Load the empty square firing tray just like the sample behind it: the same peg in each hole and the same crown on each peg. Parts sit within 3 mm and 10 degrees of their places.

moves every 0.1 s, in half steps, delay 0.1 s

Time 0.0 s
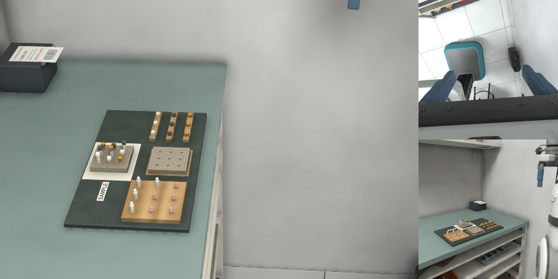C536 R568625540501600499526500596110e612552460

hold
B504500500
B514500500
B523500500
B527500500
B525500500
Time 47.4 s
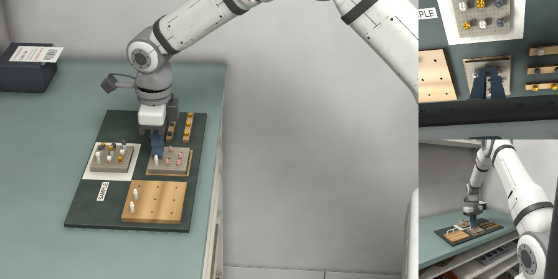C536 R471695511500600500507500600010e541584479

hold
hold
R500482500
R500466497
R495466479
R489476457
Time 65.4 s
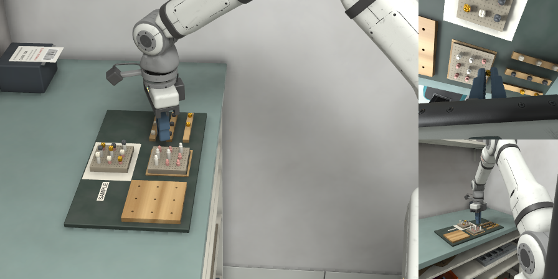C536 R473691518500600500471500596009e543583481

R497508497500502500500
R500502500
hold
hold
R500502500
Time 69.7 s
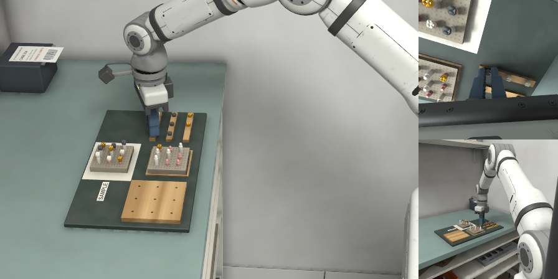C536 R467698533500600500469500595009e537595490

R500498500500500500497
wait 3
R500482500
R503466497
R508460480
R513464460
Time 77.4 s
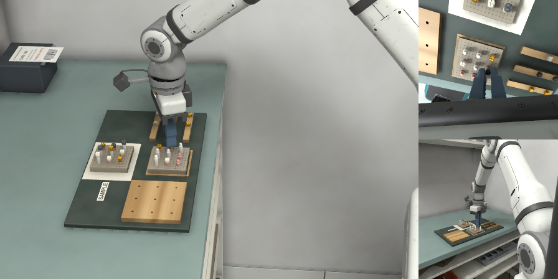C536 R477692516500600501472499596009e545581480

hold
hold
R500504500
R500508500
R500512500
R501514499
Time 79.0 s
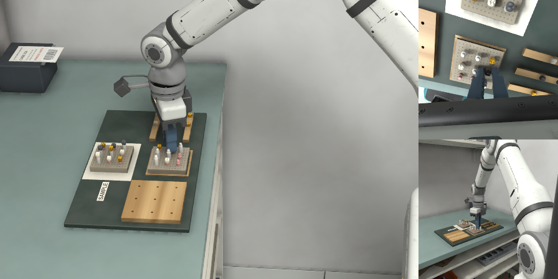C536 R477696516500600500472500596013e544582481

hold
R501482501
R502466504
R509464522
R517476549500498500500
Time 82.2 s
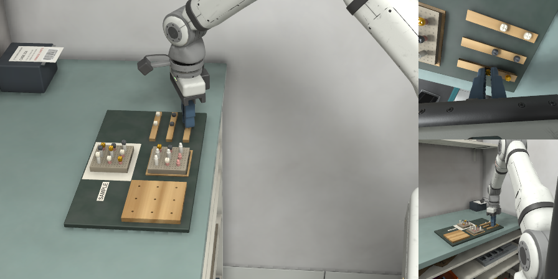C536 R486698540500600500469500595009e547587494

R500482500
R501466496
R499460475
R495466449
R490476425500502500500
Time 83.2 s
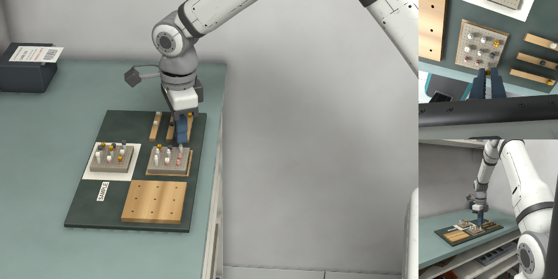C536 R483690513500600500470500596009e549577479

R496514455499502501500
R498512482
R500508497
hold
R500500500
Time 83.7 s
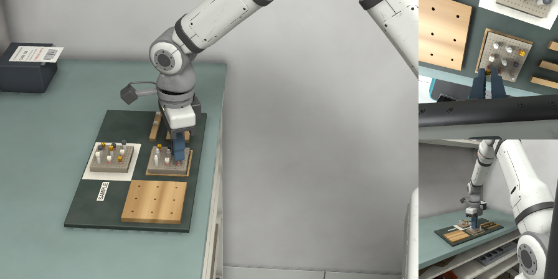C536 R482693504500600500472500596009e548576475

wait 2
R500502500
R501506501
R501512501
R500514500
R500510500
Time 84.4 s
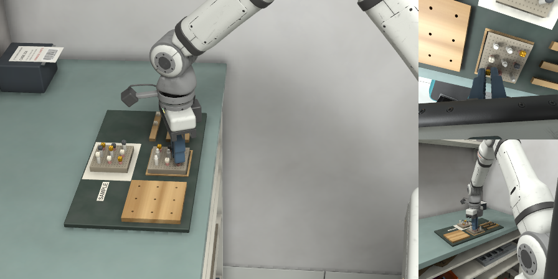C536 R482695504500600500472500596009e547576475

hold
hold
R500500500500500500504
hold
hold
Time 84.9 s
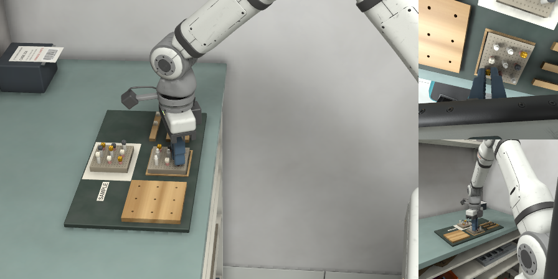C536 R482695504500600500472500596009e547577475

hold
hold
hold
hold
hold
R500482500
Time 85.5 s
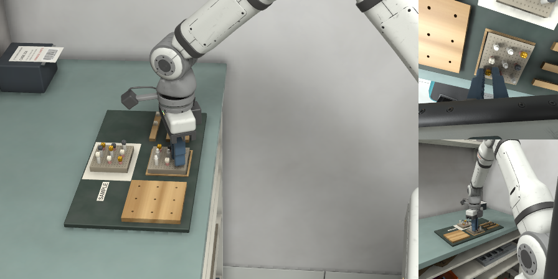C536 R482695504500600500472500596013e547577475

R499466504
R492466526
R482476552
R470486579499498499500
R465492596
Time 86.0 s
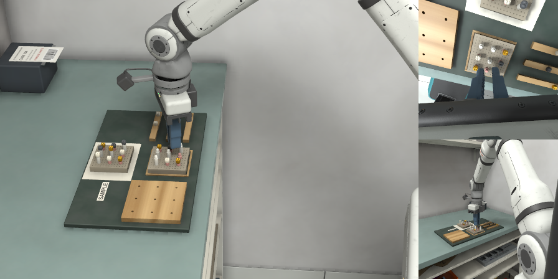C536 R479689512500600500472500596013e548577477

R464498603500498500500
R462506602501496501500
R466512592
R473516576
R485512546
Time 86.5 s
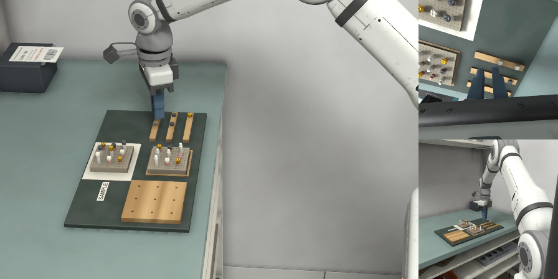C536 R469690538500600499469501595013e541591491

hold
hold
hold
hold
hold
R500518497501498499504
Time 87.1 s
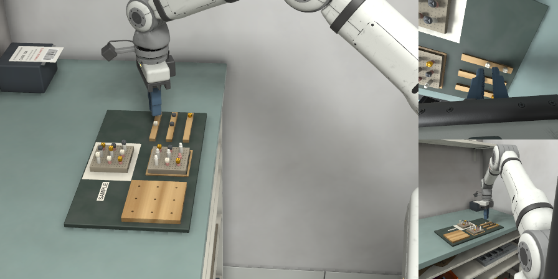C536 R468691542500600500469500595013e539596494

R500536497
R499536499500500500500
R500522500
R503512500
hold
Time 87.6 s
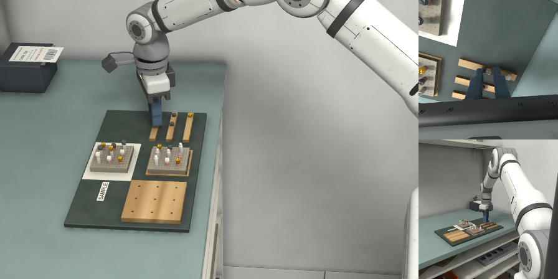C536 R468697542500600500469500595017e537599495

hold
R500498500
hold
hold
R500500500500500500490
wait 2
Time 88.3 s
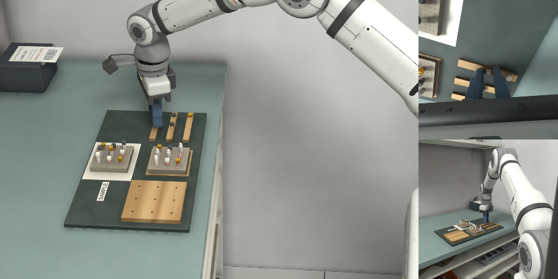C536 R468698542500600500469500595017e537599495

hold
hold
hold
R500482500500500500497
R501464496
R511460477
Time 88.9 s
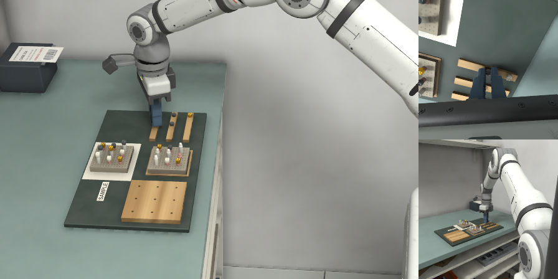C536 R468697542500600500469500595009e538598495

R520466455500502500500
R530476435
R536488421500502500500
R538498415
R538504415499502499500
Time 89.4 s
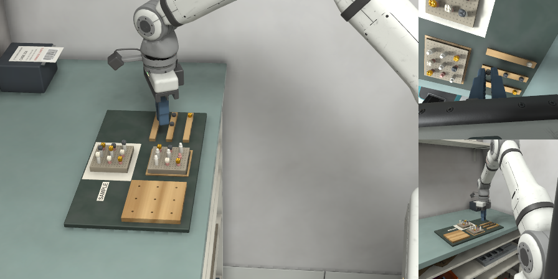C536 R474689529500600501470499595009e543585486

R534508422
R529510437500502500500
R517512461
R508512483
R503508497499502499500
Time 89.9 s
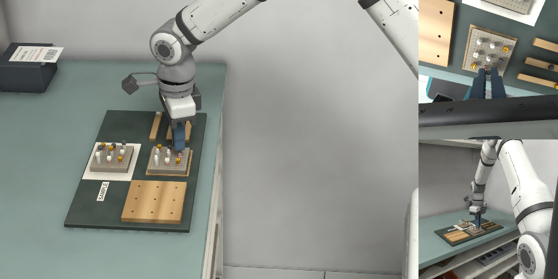C536 R482692510500600501471499596009e548577477

R500502500
R500500500
hold
hold
R500502500
R500506500
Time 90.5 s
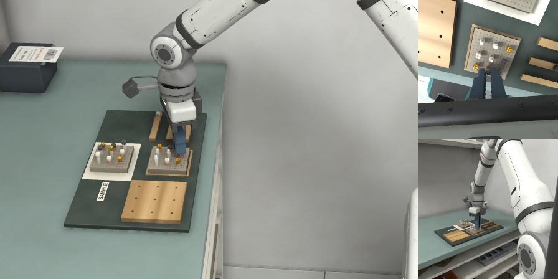C536 R482693510500600500472500596009e548577477

R500512500
R500514500
R500510500
hold
hold
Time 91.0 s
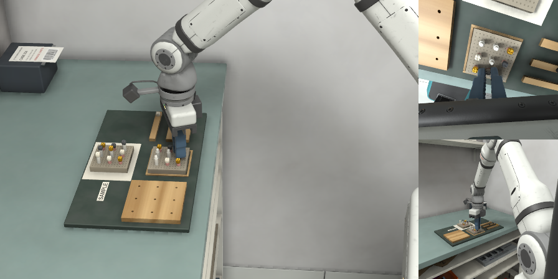C536 R482695510500600500472500596009e547578478

R500502500500500500504
hold
hold
hold
hold
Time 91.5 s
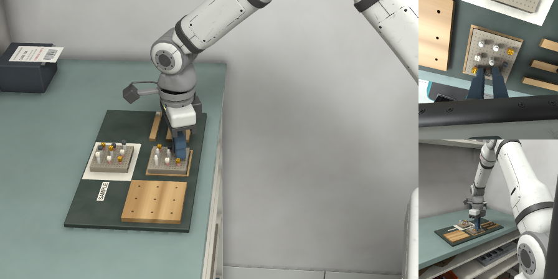C536 R482696510500600500472500596013e547578478

hold
hold
R503480500
R500464503
R494464521500498500500
R485476546
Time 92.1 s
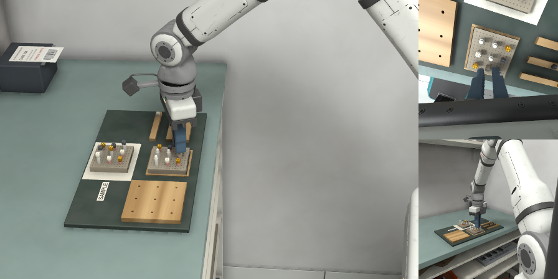C536 R482691510500600500472500596013e548577477

R477488569500498500500
R473492579
R473496584500498500500
R472498589500498500500
R470502587500498500500
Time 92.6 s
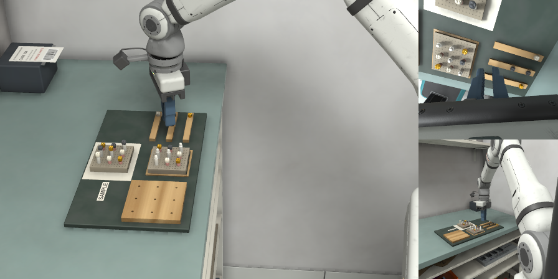C536 R475688530500600500470500595013e545583486

R473506584501498501500
R476514576501498501500
R478516564
R489512539
R496504513
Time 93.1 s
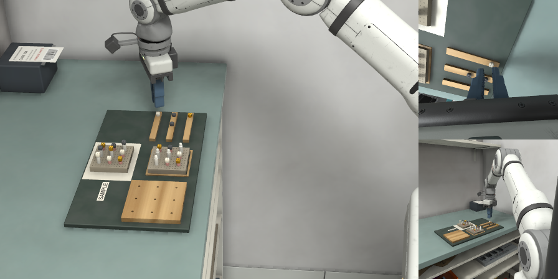C536 R469691551500600500469500595013e539599498

hold
hold
R500518500500498500504
R500534497
R500536497500500500500
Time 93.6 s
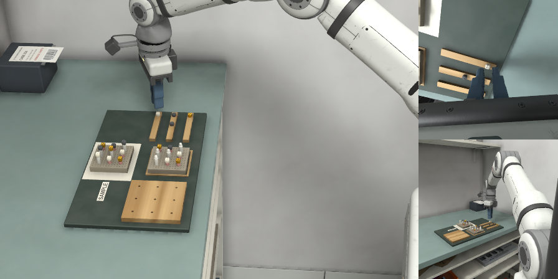C536 R469693551500600500468500595013e539601499

R501526499
hold
R500504500
hold
R500500500
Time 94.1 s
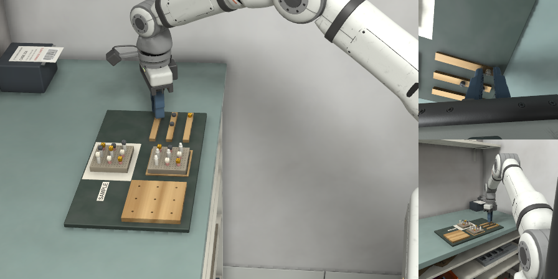C536 R468698551500600500468500595017e537603500

R500498500500500500490
hold
hold
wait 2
R501500499500500500497
hold
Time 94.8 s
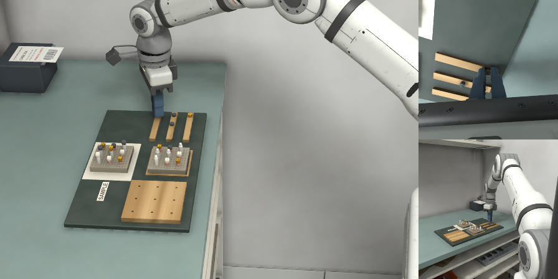C536 R468698551500600500468500595009e537604500

hold
hold
R500482500
R500464497
R502456477
R504460449500502500500
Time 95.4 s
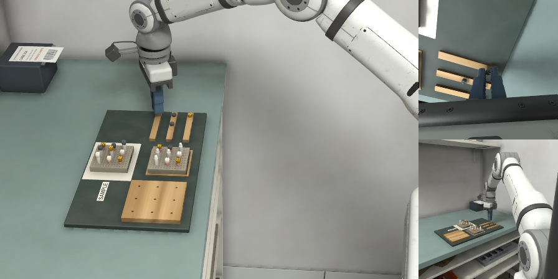C536 R468694551500600500468500595009e538602499

R505472425
R504486411500502500500
R504496405
R505498404500502500500
R505502404499504499500
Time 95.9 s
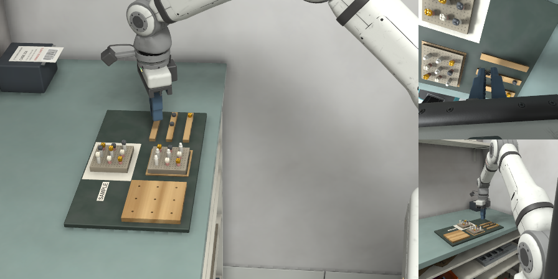C536 R469688531500600500470500595009e541589488

R505504406
R504508416
R505510428499502501500
R503506459
R501502487
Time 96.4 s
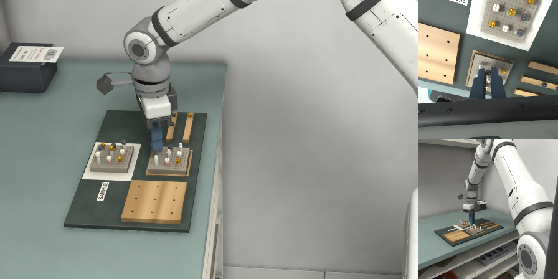C536 R471690507500600500472500596009e543581476

hold
hold
R500502500
R500508500
R500512500
